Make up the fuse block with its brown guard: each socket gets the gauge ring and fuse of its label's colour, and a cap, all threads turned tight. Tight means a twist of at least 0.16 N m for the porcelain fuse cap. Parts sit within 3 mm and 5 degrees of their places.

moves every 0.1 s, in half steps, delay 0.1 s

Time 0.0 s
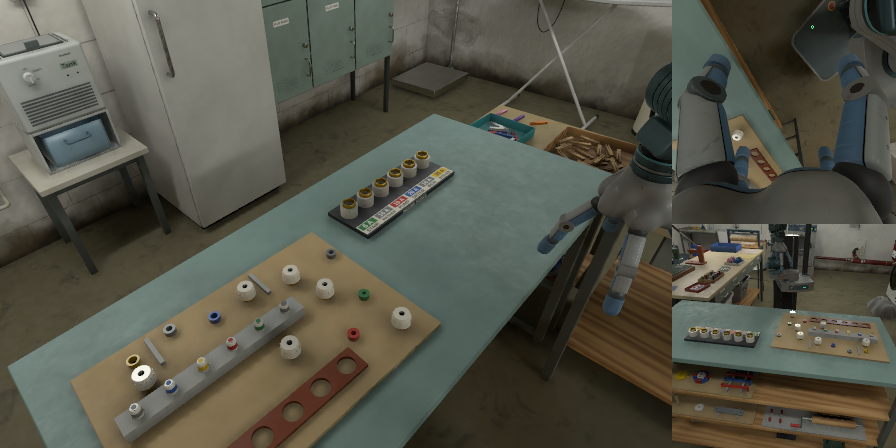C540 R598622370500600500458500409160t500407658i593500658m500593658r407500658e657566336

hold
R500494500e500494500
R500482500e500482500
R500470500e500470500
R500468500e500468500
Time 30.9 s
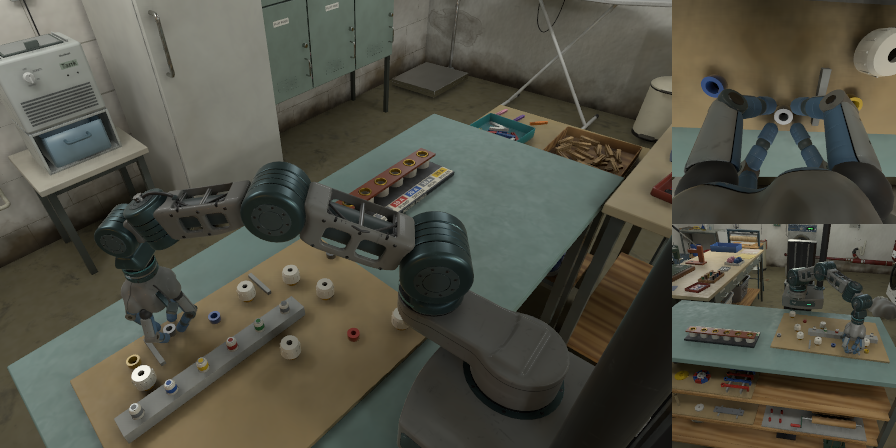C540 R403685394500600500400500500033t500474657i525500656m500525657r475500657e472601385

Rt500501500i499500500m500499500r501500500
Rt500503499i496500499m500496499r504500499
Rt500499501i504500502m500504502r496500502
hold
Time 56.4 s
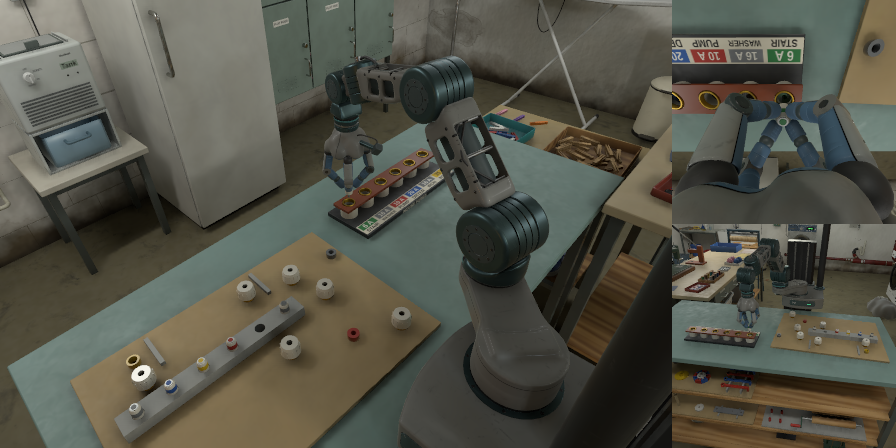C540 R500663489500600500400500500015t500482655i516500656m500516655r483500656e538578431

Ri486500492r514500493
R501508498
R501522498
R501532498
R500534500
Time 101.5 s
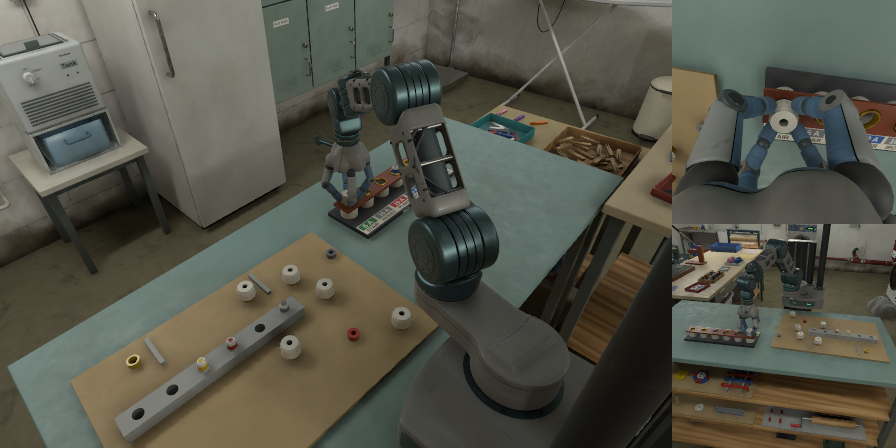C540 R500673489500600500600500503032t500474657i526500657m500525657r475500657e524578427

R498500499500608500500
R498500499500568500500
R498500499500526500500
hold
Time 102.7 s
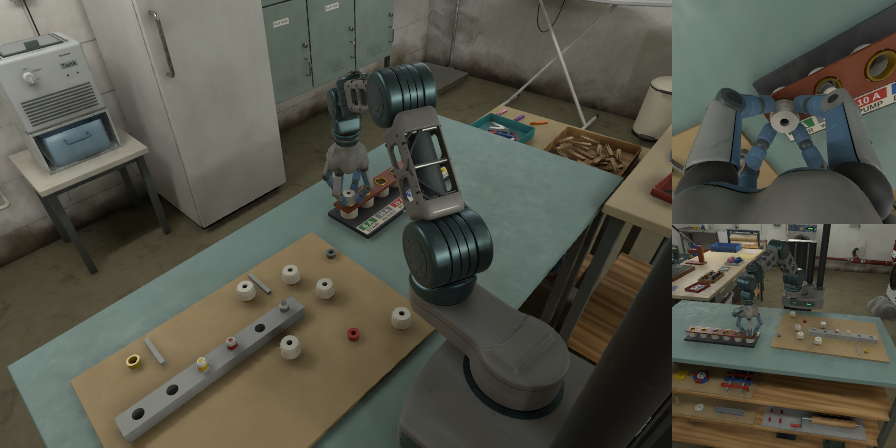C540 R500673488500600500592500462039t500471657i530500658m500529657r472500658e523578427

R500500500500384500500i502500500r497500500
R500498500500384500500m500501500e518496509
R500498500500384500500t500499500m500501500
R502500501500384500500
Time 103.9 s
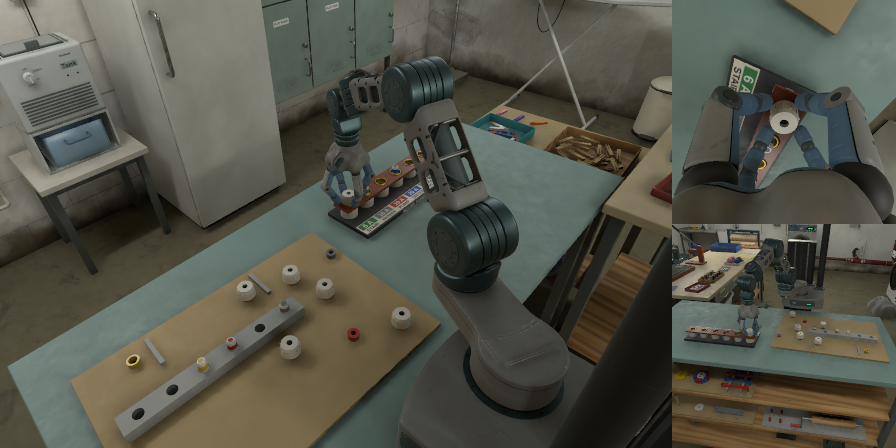C540 R500673488500600500449500586045t500467657i532500658m500532657r467500658e530577430

R500500500500386500500
R500500500500384500500
R500500500500384500500
R500500500500384500500
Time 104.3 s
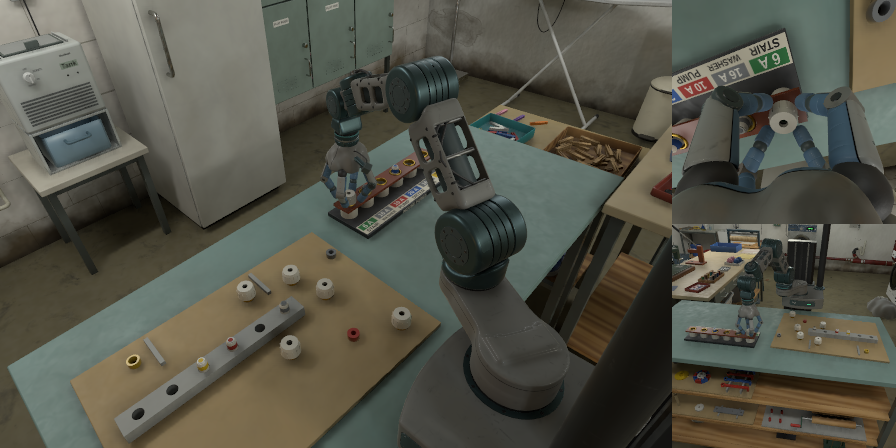C540 R500673488500600500402500520046t500467657i532500658m500532657r467500658e532578431

R500500500500384500500
R500500500500384500500
R500500500500386500500
R500500500500386500500
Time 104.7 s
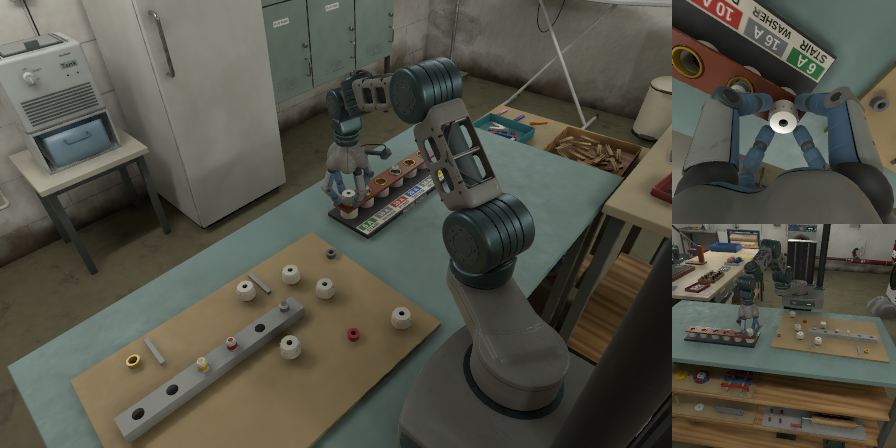C540 R500673488500600500419500441046t500467657i532500658m500532657r467500658e534579432

R500498500500384500500
R500498500500384500500
R500500500500392500500
R501502498500430500500
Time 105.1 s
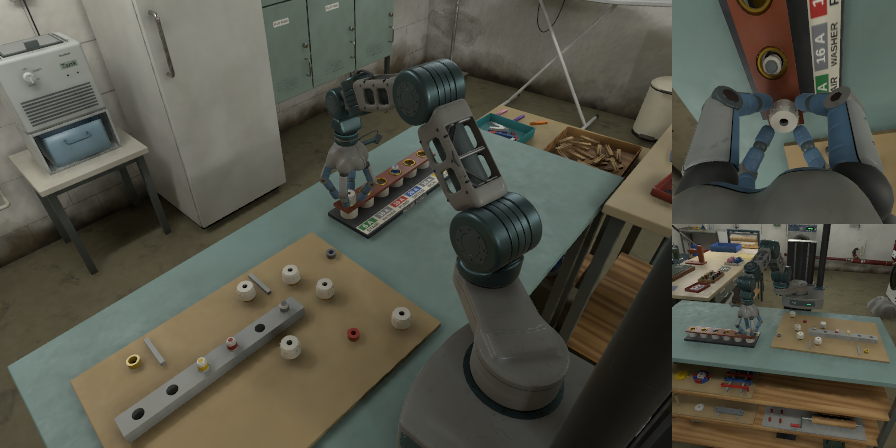C540 R500673489500600500490500401046t500467657i532500658m500532657r467500658e536580432

hold
hold
hold
Rt500504501i494500500m500496501r505500500
hold
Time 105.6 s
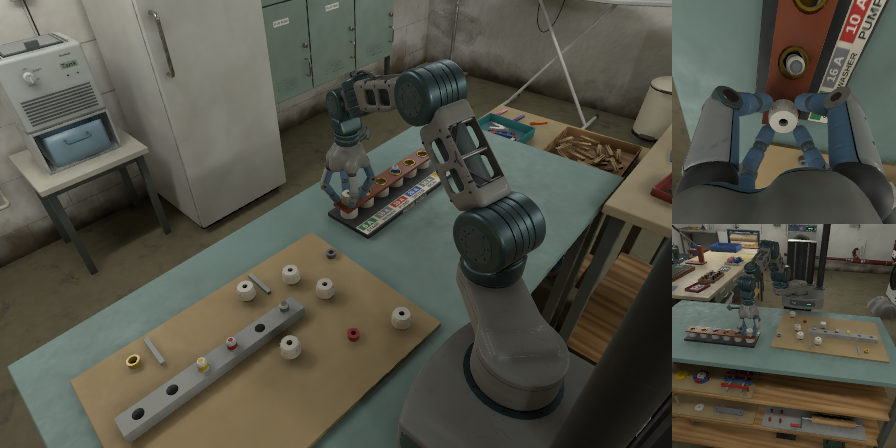C540 R500673488500600500520500402046t500467657i532500658m500532657r467500658e536580432

Rt500504500m500495500r505500500
Rt500506500i494500500m500494500r505500500
Rt500501500i499500500m500494500r505500500
Rm500497500r501500500
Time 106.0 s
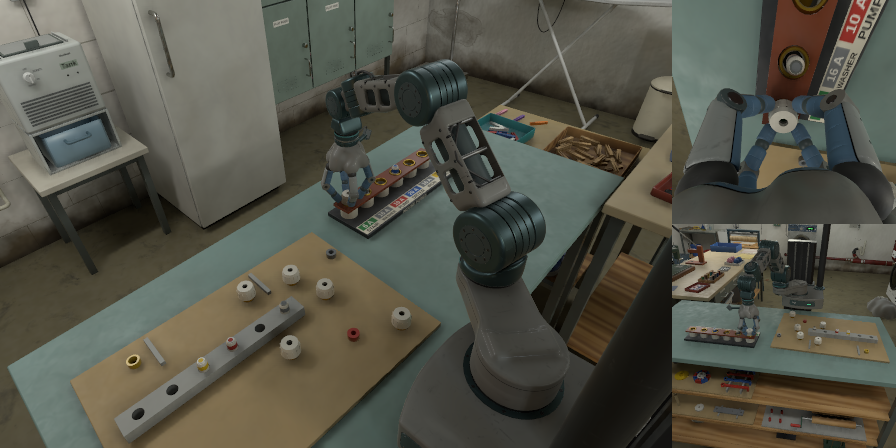C540 R500673488500600500520500402036t500471658i527500658m500527658r472500658e536580432

Rt500507497i489500496m500491496r510500496
Rt500513495i481500492m500484492r517500492
R500500500500510500500t500513494i480500491m500483491r518500491
R500500500500530500500
R500500500500558500500r517500492
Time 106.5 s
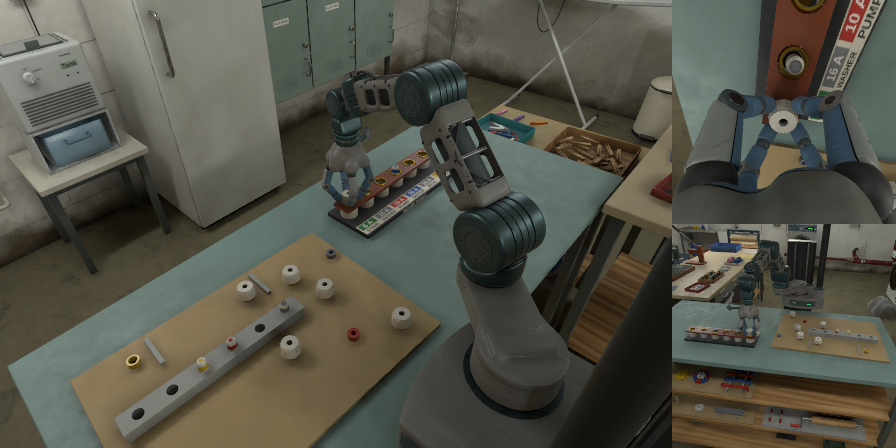C540 R500673488500600500518500402033t500473657i526500658m500525657r474500657e536580432

R500498500502588501500
R500498500502608501500t500513495i480500490m500481491r519500491e501498498
R500498500500616500500t500515494i477500489m500479490r522500490
R500498500499616502500t500516493i475500487m500477488r524500488
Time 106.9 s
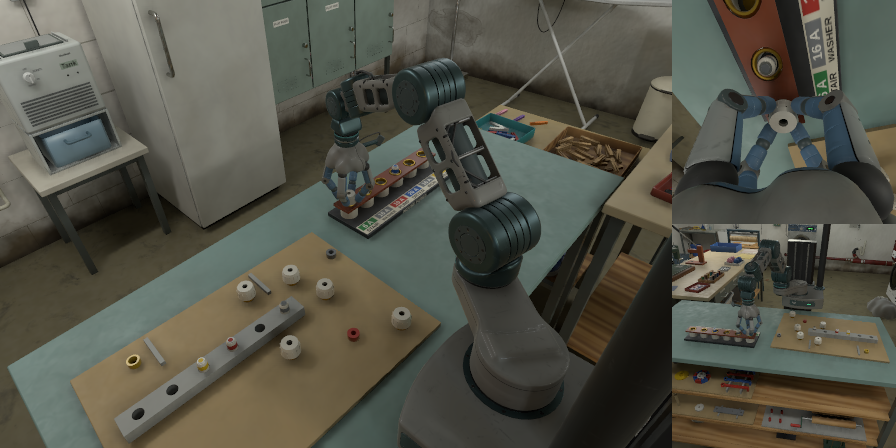C540 R500673488500600500462500408033t500473657i526500658m500525657r474500657e536580432

R500498500500616500500
R500498500500616500500
R500498500500616500500
R501498498500616500500
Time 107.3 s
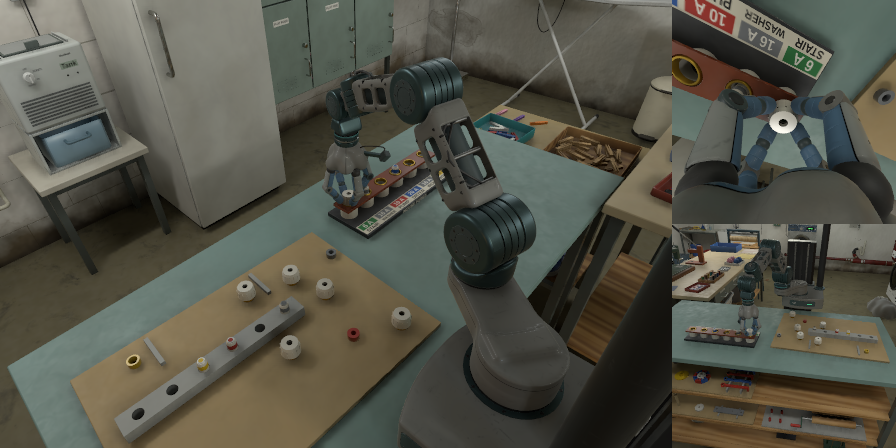C540 R500673489500600500406500467032t500473657i525500658m500525657r474500657e534579432

R501498498500616500500
R501498498500616500500
R501498498500616500500
R501498498500616500500
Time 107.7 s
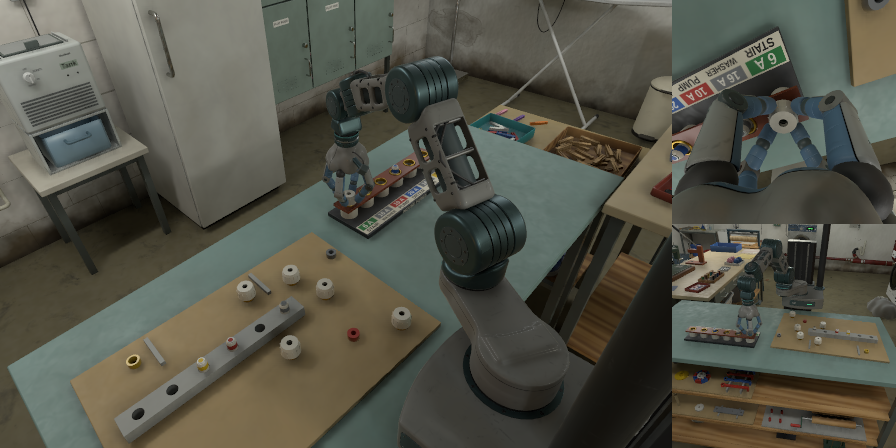C540 R500673489500600500408500538032t500473657i525500657m500525657r474500657e532578431

R501498498500616500500
R501498496500616500500
R501498496500616500500
R501498496500614500500
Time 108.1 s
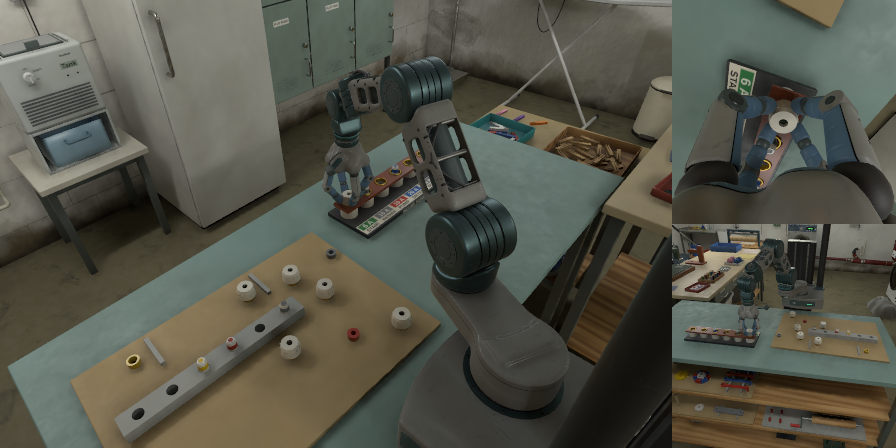C540 R500674489500600500477500597032t500473657i525500657m500525657r474500657e529578430

R499498497499614502500
R499498497499616502500
R499498497500616500500
R499498497498616499500
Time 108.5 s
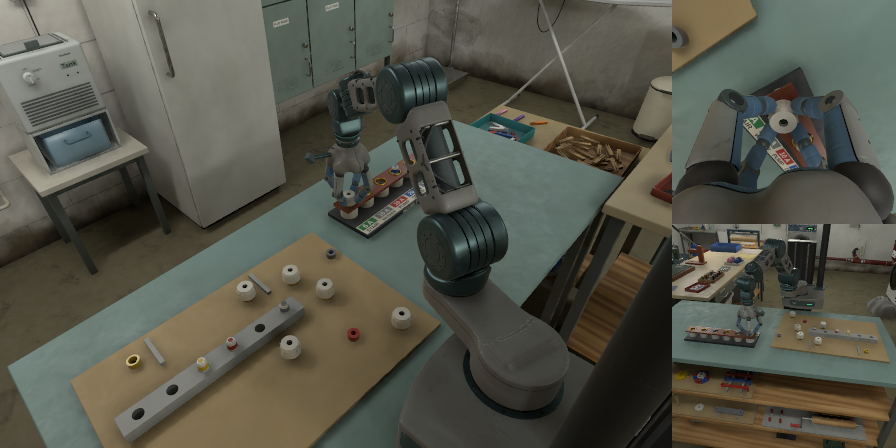C540 R500674489500600500556500583032t500473657i525500658m500525657r474500657e527577429

R499498497500616500500
R499498497500616500500
R499498497500614500500
R498498499500614500500
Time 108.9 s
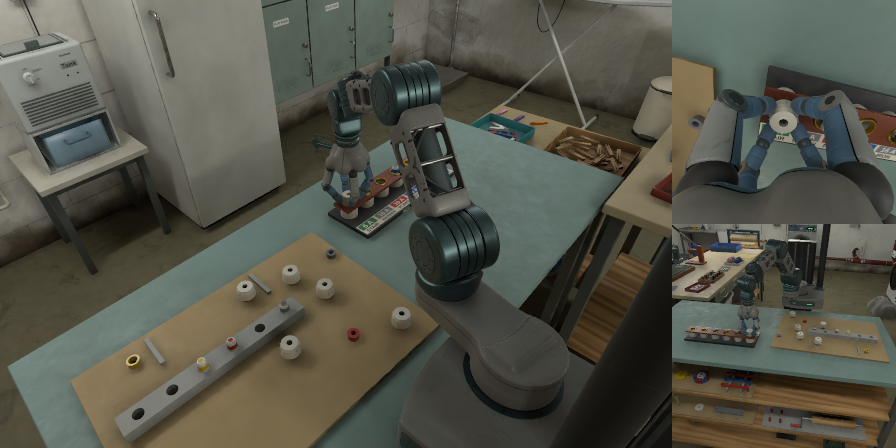C540 R500674489500600500597500523032t500473657i525500658m500525657r474500657e524578428

R498498499500616500500
R499498497500594500500
R499500497500550500500
hold
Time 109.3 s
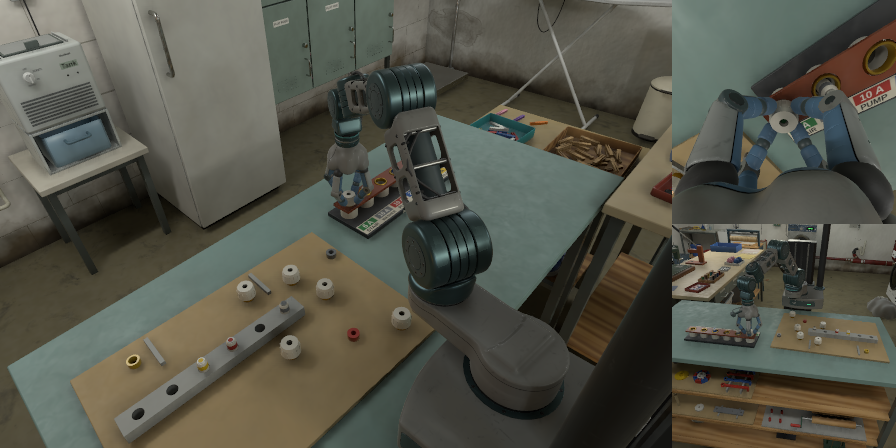C540 R500673489500600500581500442032t500474657i526500658m500526657r475500657e523579427

hold
Rt500511496i480499491m500481491r518499492
R500500500t500504499i493500498m500493498r506500498
Rt500499500i501500500m500501500r499500500
R500500500t500497500i503500500m500503500r497500500
Rt500495499i505500499m500505499r495500499
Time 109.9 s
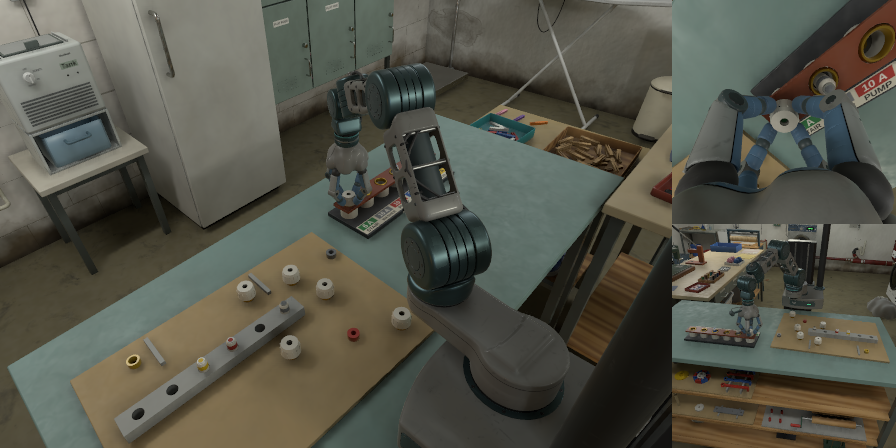C540 R500673488500600500577500436035t500473657i528500658m500527658r473500658e522579426

Rt500489500i511500499m500512499r488500500
Rt500491500i509500499m500510500r490500500
Ri506500500m500506500
R500496500r498500500
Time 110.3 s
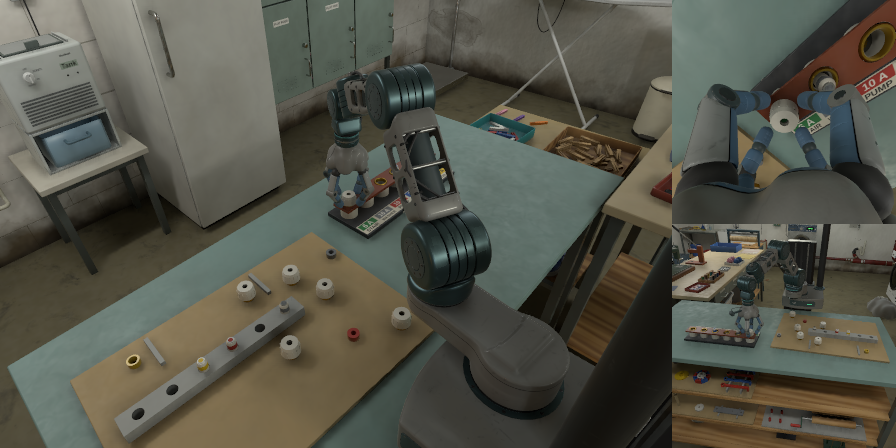C540 R500673488500600500577500436055t500463657i537500657m500537657r463500657e522579426

R500480500
R499460497
R490438488
R474428473500496500500t500500501e501472468
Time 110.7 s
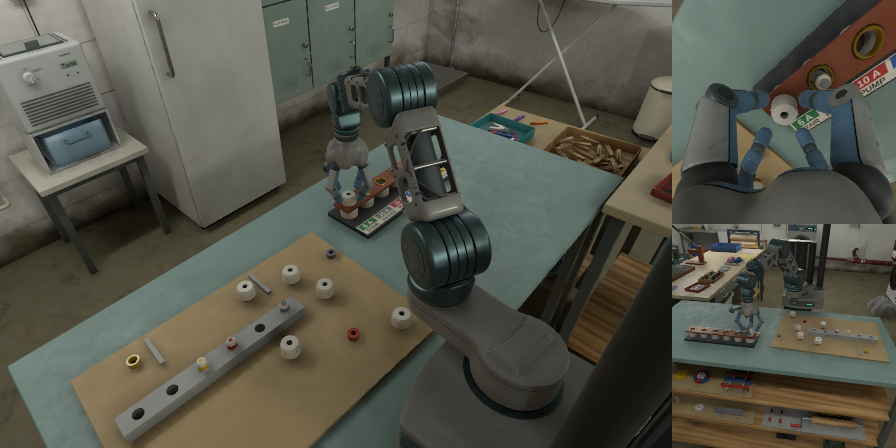C540 R500668488500600500577500436056t500462657i538500657m500538657r462500657e523577425

R446442446500480500500
R425466421500462500500
R411486407498452499500
R408494404498450499500
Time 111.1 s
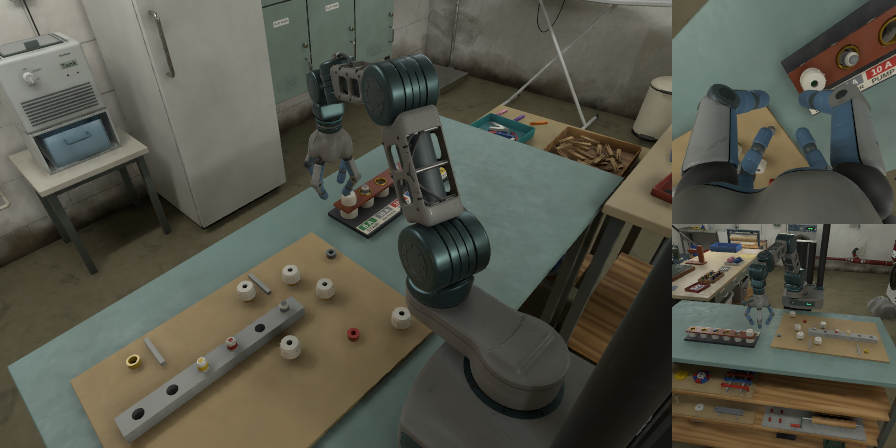C540 R488658476499600501587501451057t500462658i538500657m500538657r462500657e521571416

R409500406498450499500
R410500404500450500500
R410500404500448500500
R410500404500448500500
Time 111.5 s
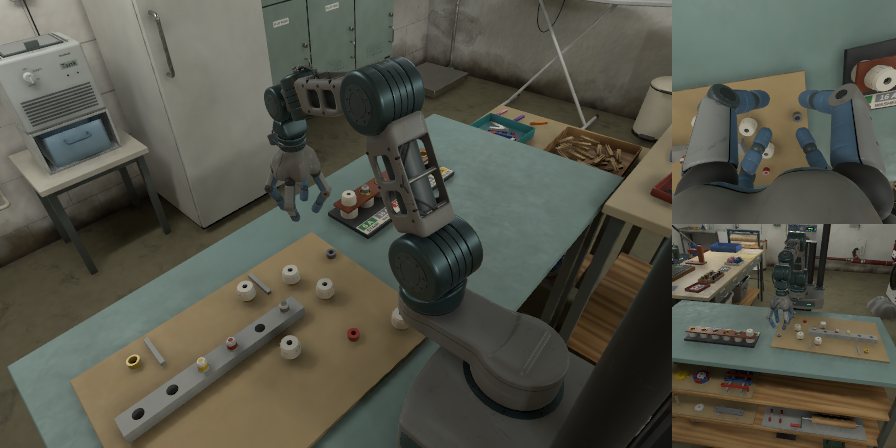C540 R471657458500600500598500481057t500462658i538500657m500538657r462500657e513568404

R409500406500450500500
R407500406500450500500
R410500404498450499500
R410500404498450499500
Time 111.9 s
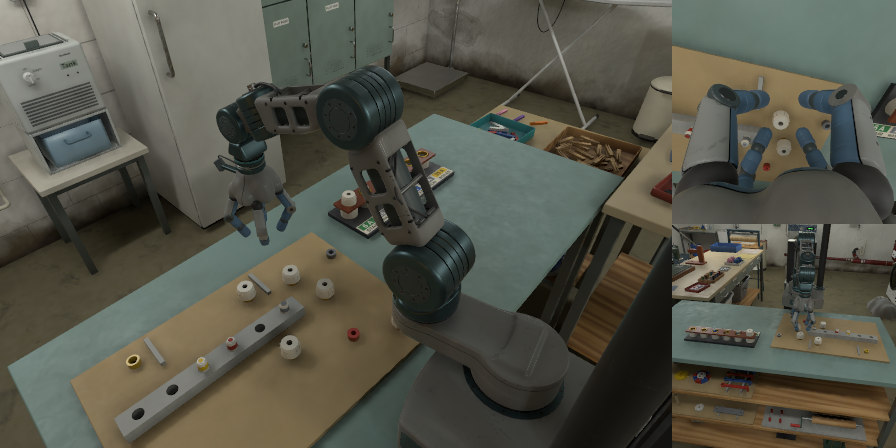C540 R449657436500600501597500522057t500462658i538500657m500538657r462500657e505568395

R409500406499450502500
R410500404499450502500
R410500404499450502500
R410500404500450500500
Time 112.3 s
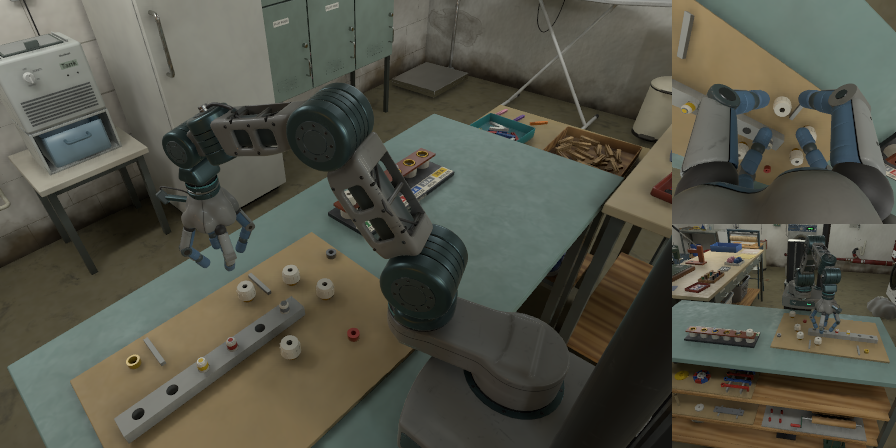C540 R433657419500600500585500552057t500462658i538500657m500538657r462500657e494571388

R409500406500450500500
R409500406500450500500
R409500406499450502500
R411502407499450502500
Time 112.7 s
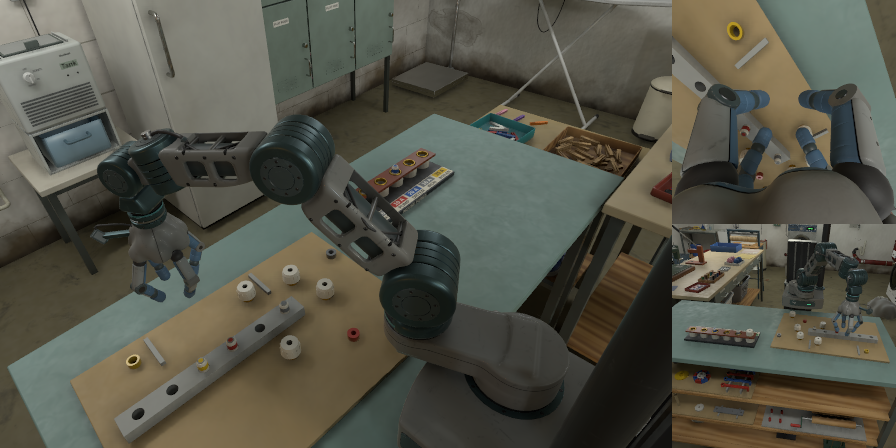C540 R411657397501600500558499582057t500462658i538500657m500538657r462500657e481579379

R414510410499452502500
R422522418499454502500
R439544439499458502500
R461564462500464500500
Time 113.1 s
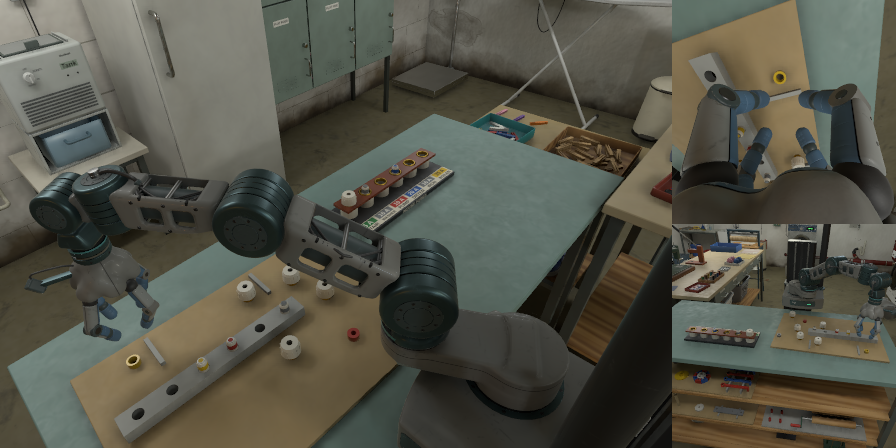C540 R394660378500600500526500597057t500462658i538500657m500538657r462500657e467594370

R480568484500472500500
R493560495499478502500
R499542502501488503500
R501530503
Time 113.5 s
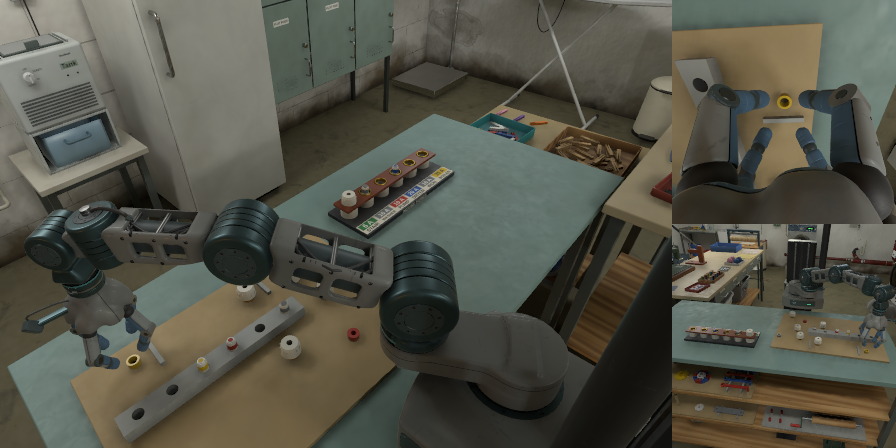C540 R390672375501600500508500600057t500462658i538500657m500538657r462500657e462605367

R499516502
hold
hold
hold
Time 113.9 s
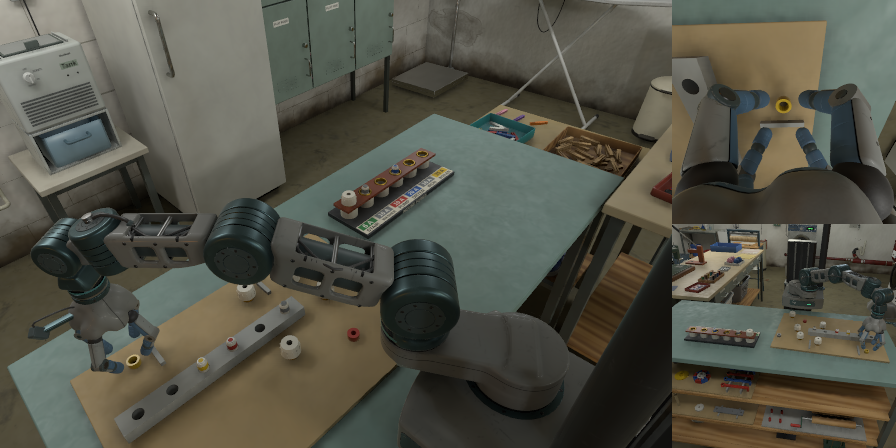C540 R391676375500600500506500600057t500462658i538500657m500538657r462500657e462605368

hold
R501518498t500512500i489500500m500490500r510500500
R501536498t500513500i488500500m500489500r512500500
R501542498t500511499i488500500m500489500r512500500
R500534500i494500500m500495500r505500500
